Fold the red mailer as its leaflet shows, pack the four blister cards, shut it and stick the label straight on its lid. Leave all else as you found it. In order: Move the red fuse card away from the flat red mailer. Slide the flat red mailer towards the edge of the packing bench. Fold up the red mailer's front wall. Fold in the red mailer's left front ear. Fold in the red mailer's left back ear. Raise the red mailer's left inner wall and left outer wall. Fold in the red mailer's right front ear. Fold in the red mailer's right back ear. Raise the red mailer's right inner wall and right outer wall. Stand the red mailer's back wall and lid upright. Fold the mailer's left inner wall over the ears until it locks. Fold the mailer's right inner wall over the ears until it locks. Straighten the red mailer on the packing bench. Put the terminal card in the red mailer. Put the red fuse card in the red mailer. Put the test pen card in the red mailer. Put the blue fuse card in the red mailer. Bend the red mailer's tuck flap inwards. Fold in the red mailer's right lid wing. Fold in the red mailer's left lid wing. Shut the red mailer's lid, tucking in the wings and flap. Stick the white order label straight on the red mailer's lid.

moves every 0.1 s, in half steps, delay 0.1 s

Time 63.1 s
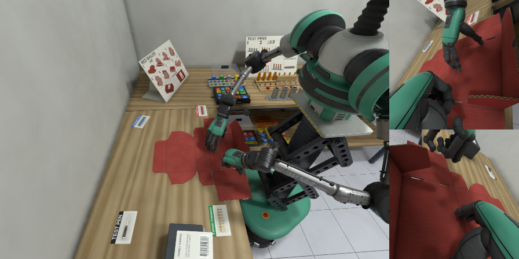C544 R528673405500600500445500416096t516488623i521605624m504605626r487606621l472603603e583609497 L536662360493599508561511422004t516481606i520468578m506456574r490460566l479461560e628619300

R507498523501538498500e527508514 L479490480501522498500
R508498521500538500500m500501500e526510511 L472498478500524500500
R510500522500538500500 L464504475502524501500
R509502524500538500500 L459506475503524502500
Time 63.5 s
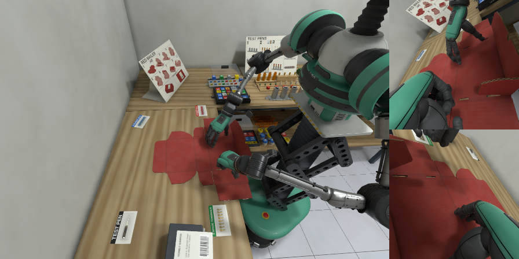C544 R530672410500600500423500436096t516488623i521605624m504606625r487606621l472603603e589611499 L530661355495599510546511412004t516481606i520468578m506456574r490460566l479461560e619617299

R507506523500536500500 L456506473503524502500
R509522520500532500500 L456506473502522501500
R508528514499524502500 L456510475504520500500
R505516508499512509500 L456520484508516503500
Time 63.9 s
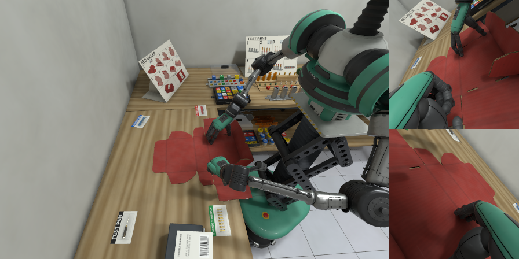C544 R531675414498600499410498456096t515488623i521605624m505607625r487606621l472603603e595615499 L521663349496599514531514406004t516481606i520468578m506456574r490460566l479461560e608617302

R506508506500504514500 L451528491510512504500
R507508504501500517500 L452534494510508504500
R507508504500500519500m499498500 L460540496510506504500
R507508504500500519500 L477548502512504503500
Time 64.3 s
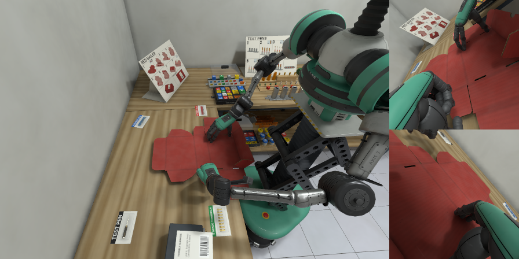C544 R531674414486599499411487457096t515487623i521605624m505608625r487606621l472603603e600616500 L511670348495597522523523405004t516481606i520468578m506456574r490460566l479461560e597617310

R507508504501500517500 L490544513511502502500
Rm499497501 L494526525
Rm499497501 L495506535
R501510503m499497501 L496500537
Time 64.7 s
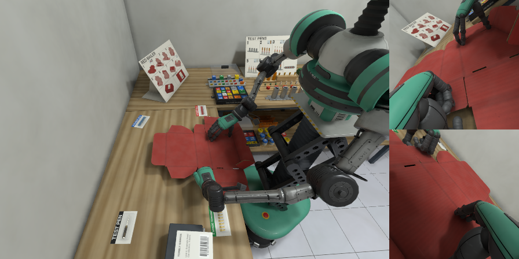C544 R532674414479598499412480458096t515488623i521605624m504607625r487606621l472603603e603617500 L509676353494596527522528406004t516481606i520468578m506456574r490460566l479461560e594618315

R501512503499498497500 L497496531
R496516502500498486500 L501482517496500500500
R493518503501500475500e467490496 L499474509493500500500
R493520503504500472500 L494476513489500498500
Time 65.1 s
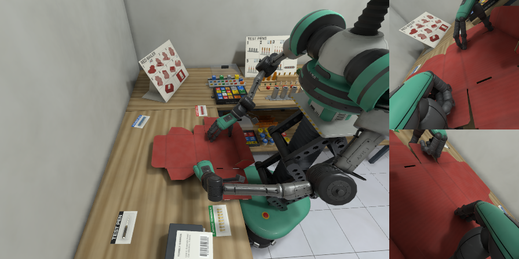C544 R531675414488599499410489457096t515488623i521605624m503607625r487606621l472603603e599616500 L509673357494597524522525406004t516481607i520468578m506456574r490460566l479461560e595619315

R496520502503498476500 L492476524490500496500
R501518503501498487500m500498501 L492468535492500497500
L495466546
R504518505500500496500 L494472555
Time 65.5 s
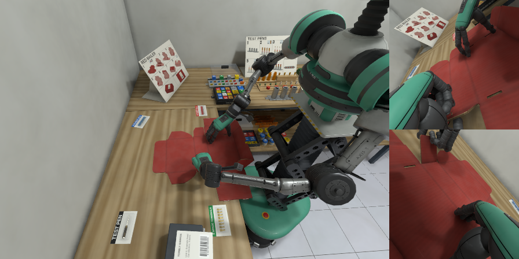C544 R531675414498600500410498457096t515487623i521605624m503606625r487606621l472603603e595615499 L508666364495598518522519404004t517482607i520468578m506456574r490460566l479461560e593618316

L494484560
Rm501498502 L491500560
L492514559
Rt500501501 L495528553
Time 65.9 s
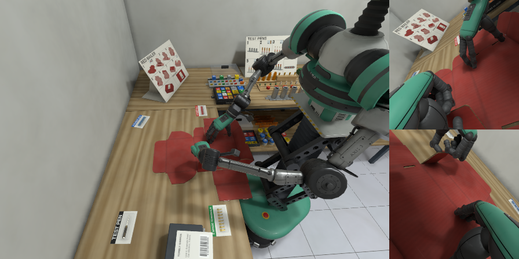C544 R531675414498600499409497458096t515487623i521605624m504606625r487606621l472603603e595615499 L507666377496598518522519404004t517482607i520468578m506456574r490460566l479461560e590619321

L495538546
R503518502 L496548537
Rm500499501 L496544526
Rt500502501 L498526511
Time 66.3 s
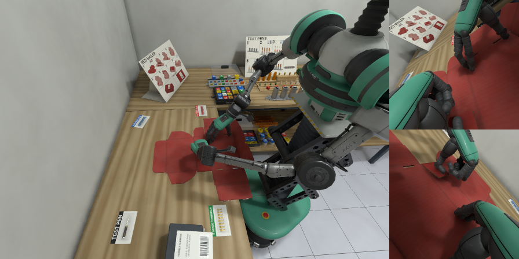C544 R531675414497600499409497458096t515487623i521605624m504606625r487606621l472603603e595615499 L506674385496598519523519405004t517481606i520468578m506456574r490460566l479461560e588620328

L501500494
L502468473
Rm501499501 L499444448
L503450427
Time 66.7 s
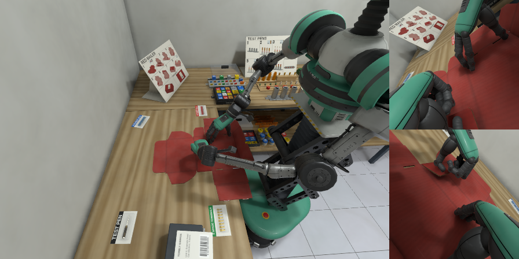C544 R531675414498600499409497458096t515488623i521605624m504606625r487606621l472603603e595615499 L506668380495598518523519404004t516481606i520468578m506456574r490460566l479461560e590619323

L512468413500496500500
L523474406497490498500
L542480410495484497500
L566492428498474499500
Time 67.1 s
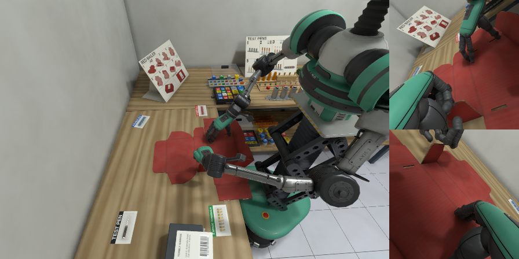C544 R531675414497600499409497458096t515488623i521605624m504606625r487606621l472603603e595615499 L512662360494599516529517406004t516481606i520468578m506456574r490460566l479461560e599618310

L584502444503466499500e620498429
L591506453504462500500e629488437
L592508458503462502500
Rm501500501 L592514463503462502500
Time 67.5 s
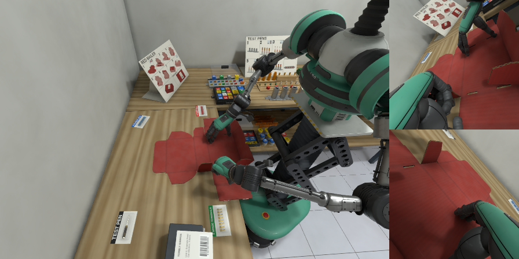C544 R531675414497600499409497458096t515488623i521605624m504606625r487606621l472603603e595615499 L532662349489598516553519418004t516481606i520468578m506456574r490460566l479461560e627616296

L591520472506462501500
L589528485505464503500e624476504
L581544494504466505500
L562568499504472505500
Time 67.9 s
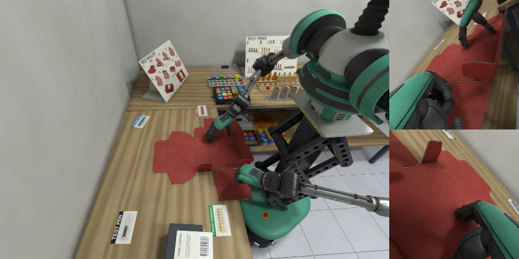C544 R531675414497600499409497458096t515488623i521605624m504606625r487606621l472603603e595615499 L551668346481597516573524436004t516481606i520468578m506456574r490460566l479461560e653611296

L535578501503482502500
L501564498500492500500
L473542498
L453520496
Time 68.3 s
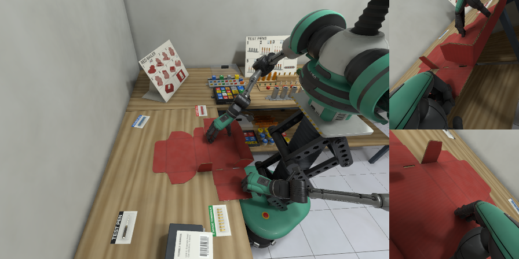C544 R531675414498600499409498458096t515488623i521605624m504607625r487606621l472603603e595615499 L552681345479596515577526442004t516481606i520468578m506456574r490460566l479461560e656614301

L453498496499506497500
L474480496498518496500i500498504
L493466496498530496500
L501462498498534496500i500499501
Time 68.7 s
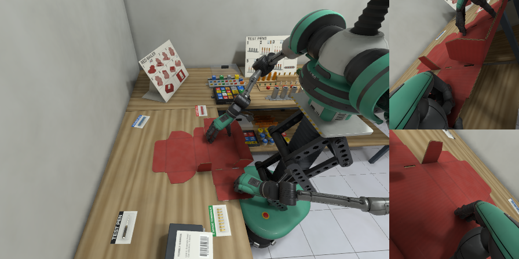C544 R531675414498600499409497458096t515488623i521605624m504607625r487606621l472603603e595615499 L547678345483597516570524433004t517481606i520467579m506456574r490460566l479461560e647613296

Rm501499500 L503464502496536495500i500500499
L505464503496536495500i500501499
L502462504495536497500
L501462506495536497500
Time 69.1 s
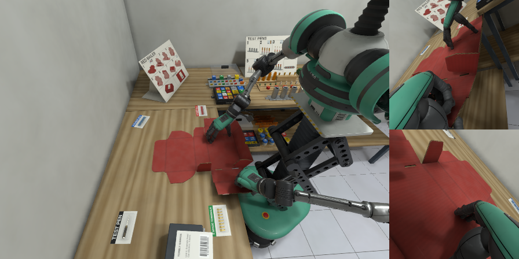C544 R531675414498600499409498458096t517488623i521605624m504607624r487606621l472603603e595615499 L549670345489598516551519416004t517482607i520468579m506456574r490460566l479461560e640609290

L500460512495534497500
Rt498502500m501498502 L495454520495528497500
Rt497502500 L488448530495518497500
L481444542498502496500
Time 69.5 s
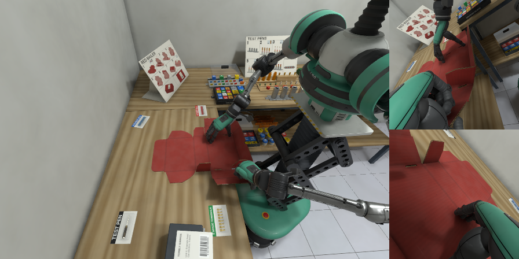C544 R531675414498600500409498458096t517488623i521605624m503607625r487606621l472603603e595615499 L549661349494599514533515407004t517482607i520468579m506456574r490460566l479461560e633607288

Rm502497502 L475444555499490497500
Rt497502501 L473452566498486499500
Rt497503501 L472462572500486500500
Rt496503501 L471472576500486500500
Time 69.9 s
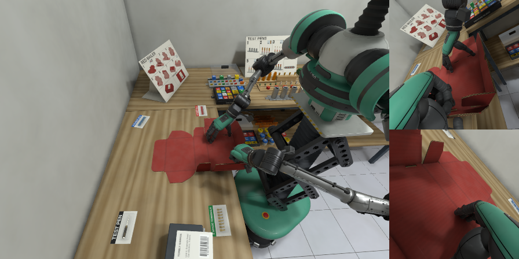C544 R531675414498600499409498458096t516488623i521605624m503607625r487606621l472603603e595615499 L543651362494599512541514410005t517482607i520468579m506456574r490460566l479461560e625611292

L472484579500486500500
L471496581502486501500e465546556
Rm503496501 L481504554502490501500
Rt496502500 L503504483500502500500
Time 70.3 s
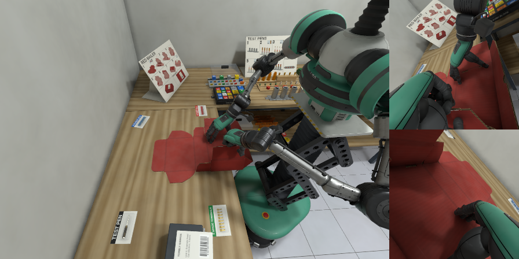C544 R531675414498600499409498458096t516489623i521605624m503607625r487606621l472603603e595615499 L539649378493599512550514414006t516483607i520467579m506456574r490460566l479461560e618619301

L516500437500510500500i499501499
L513504452i499501499
Rm502496501
Rt496503500 L501504498501502498500i501499501
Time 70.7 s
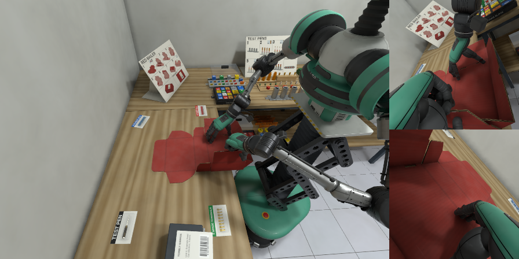C544 R531675414498600500409498459096t515488623i521605624m504607625r487606621l472603603e595615499 L541648369493599512546514412004t516482606i519468577m506456574r490460566l479461560e621615295

Li502499503
Li502498504
Rt495504501m502495501 L502506489500502500500
L512516454500508500500i500499503
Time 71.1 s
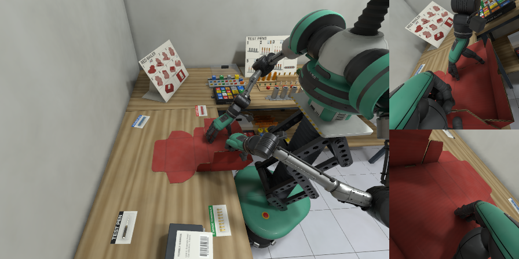C544 R531675414498600499409498458096t516488623i521605624m504607625r487606621l472603603e595615499 L541649369494599512545514412005t516482606i521467579m506456574r490460566l479461560e622614295

Rt495505501 L523522422500510500500i499501502
Rm502495502 L520518416497500498500i498502499
Rt496506501 L508504427495484497500
Rt496506501 L496484453493474496500i499500498
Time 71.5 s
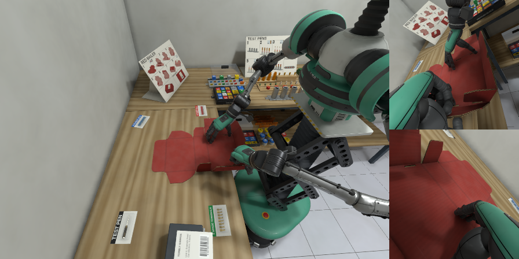C544 R531675414498600500409498459096t515488623i521605624m504607625r487606621l472603603e595615499 L545651352494599510546512412004t516481606i519468579m506456574r490460566l479461560e630605287

Rt496506501 L488470481493468496500
Rm502494502 L485456509495464497500i501499500
Rt496505500 L487452525497466498500
Rt496504500 L492468521498480499500
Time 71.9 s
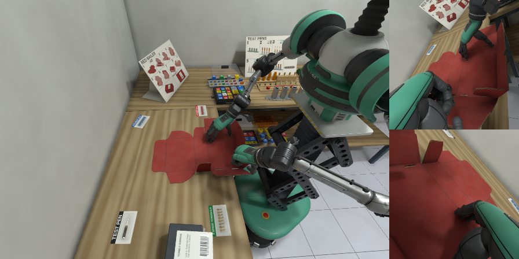C544 R531675414498600499409498458096t515488623i521605624m504607625r487606621l472603603e595615499 L543643352495600506567508426004t516481606i520467578m506456574r490460566l479461560e630604286

hold
Rm502493502 L497500501
hold
hold
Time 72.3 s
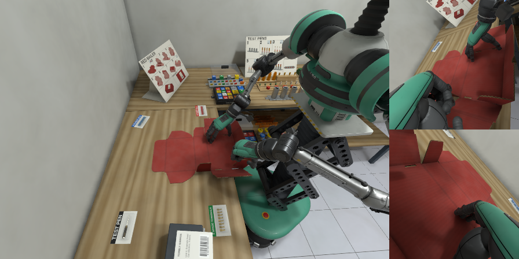C544 R531675414498600499409498458096t515489622i521605624m504607625r487606621l472603603e595615499 L543641353495600505569507428004t516481606i520467578m506456574r490460566l479461560e629604286

Rm502493502
L499502502
Rm502492502
hold
L497500501
Rt497504501
Rt498504501
Rm502492501
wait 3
Lt501501503i500499511m500500503
Lt501508512i501485536m499496520r500503509l500500502
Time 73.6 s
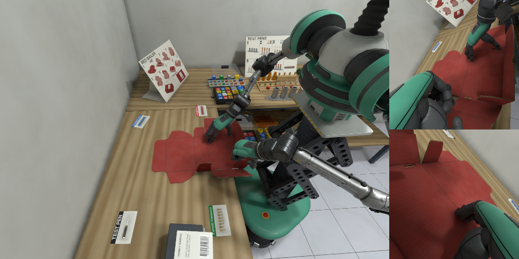C544 R531675414498600499409498458096t515488622i521605624m504606625r487606621l472603603e595615499 L543642353495600505569507428004t516481606i520467578m506456574r490460566l479461560e629604286

Lt502519517i501453547m498475542r499495534l501501522
Lt499527513i501434533m498451546r497457554l497480545
Lt498523505i500443510m499443530r499440545l493445542
Rt498504501 Lm500462510r498445520l492437520
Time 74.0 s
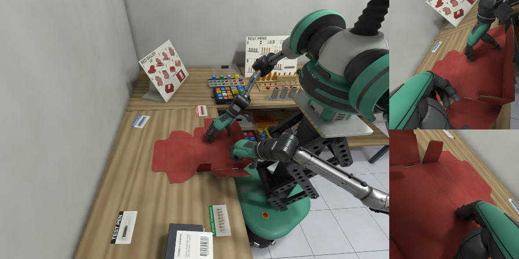C544 R531675414498600499409498458096t515489623i521605624m504607625r487606621l472603603e595615499 L543642353495600505569507428071t517504624i521413628m504423623r490441614l478454596e629604286

Rm501492502 Li500490497m500481500r498468501l494455498
Rt499504500 Lt499501500r499485498l500484494
Ll501494497
R505514503 L496504510i500497499
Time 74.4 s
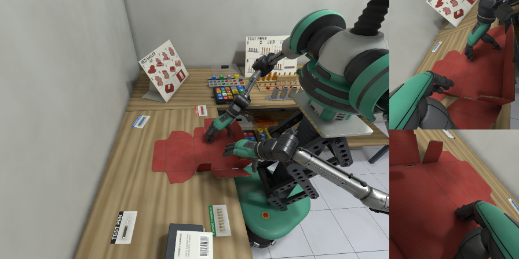C544 R531675414498600499409498458096t515489622i521605624m504607625r487606621l472603603e595615499 L543642353495600505569507428096t515512623i521397625m504394626r487394622l472399604e629604286

R502498501t499504501 L489512545498496496500
R499482502 L480520577496492495500e451564556
R496466502t500499501 L475520593495492497500e444568571
R496458500t501496500m499504499 L479522595495492497500e446558575
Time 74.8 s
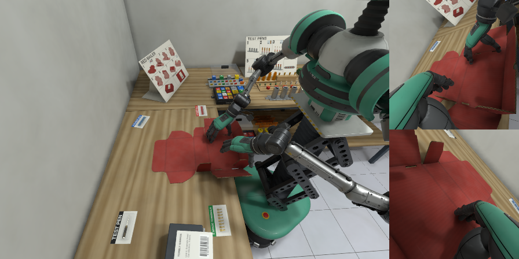C544 R531672415499600500409500458095t514492623i521605624m505599627r487606621l472603603e594614500 L540645364497600503572504430096t515512623i521395624m504394626r487393622l472397603e620615296

R496456500m499507499 L482528590495494497500e453548575
R497458498 L485542578497494498500e468538567
R496460500 L493564550498496499500
R496458500m500501499 L500584523500498500500
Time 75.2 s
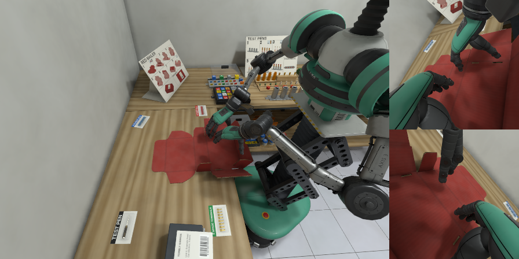C544 R530663415500600500410500457096t515488623i521605624m504605626r487606621l472603603e592611501 L536653382500600500575500434096t515512623i521395624m504394626r487393622l472397603e613624310

R496458500 L505594508
R497462498 L507592500
R498478499 L506572499
L503550499
